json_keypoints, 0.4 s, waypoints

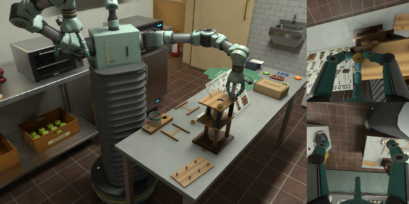R 363 -267 607, 0 0 -100, 0 100 0, 142, tips 0 -82 147, 71 41 147, -71 41 147. L 550 513 301, 0 1 -100, 69 -73 -1, 22, tips 0 22 145, 14 -12 146, -15 -8 146. Base. Camera 1543 -372 1001, -80 33 -51, 38 92 -1
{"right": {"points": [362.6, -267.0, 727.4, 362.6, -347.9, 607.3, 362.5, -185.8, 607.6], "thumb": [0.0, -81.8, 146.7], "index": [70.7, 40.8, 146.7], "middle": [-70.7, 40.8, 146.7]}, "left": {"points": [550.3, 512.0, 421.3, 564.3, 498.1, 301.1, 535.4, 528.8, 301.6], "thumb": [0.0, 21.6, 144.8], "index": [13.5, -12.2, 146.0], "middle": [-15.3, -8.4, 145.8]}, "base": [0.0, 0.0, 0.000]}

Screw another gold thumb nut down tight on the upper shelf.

{"right": {"points": [363.2, -266.7, 727.3, 363.4, -347.5, 607.2, 363.3, -185.4, 607.5]}, "left": {"points": [553.0, 512.1, 422.2, 550.5, 499.8, 302.0, 557.0, 526.5, 302.3], "thumb": [0.0, 2.7, 135.8], "index": [-11.2, 9.8, 126.1], "middle": [12.0, 5.3, 126.7]}, "base": [0.2, -0.3, -0.001]}
